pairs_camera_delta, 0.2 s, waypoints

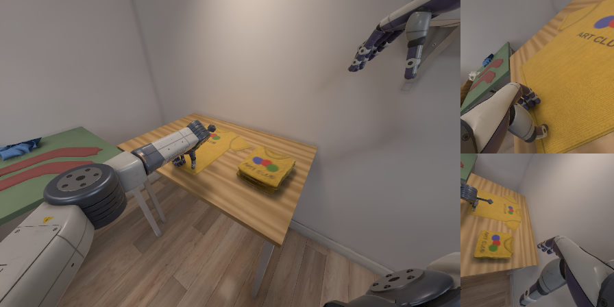R 342 -194 352, 0 81 58, -35 -54 76, 96, tips 15 -12 123, 21 106 124, 4 106 125, -13 107 122, -28 104 102. L -194 48 703, 0 81 58, 84 32 -44, 46, tips 15 -16 124, 21 -77 125, 4 -77 125, -12 -77 122, -27 -78 109. Base. Head -21 36. Camera 464, 0 -81 -58

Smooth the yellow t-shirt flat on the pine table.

R: position x=+0 y=+0 z=+1 | L: position x=+0 y=+3 z=+2 rotation rx=-0.1 ry=+0.7 rz=+0.0 grip=-8 thumb thumb_x=+0 thumb_y=-4 thumb_z=+0 index index_x=+0 index_y=+5 index_z=+0 middle middle_x=+0 middle_y=+4 middle_z=+0 ring ring_x=+0 ring_y=+5 ring_z=+0 little little_x=+0 little_y=+5 little_z=+0 | base forward=+0 left=+0 turn_left=+0.0 | head pan=-0.5 tilt=-0.2
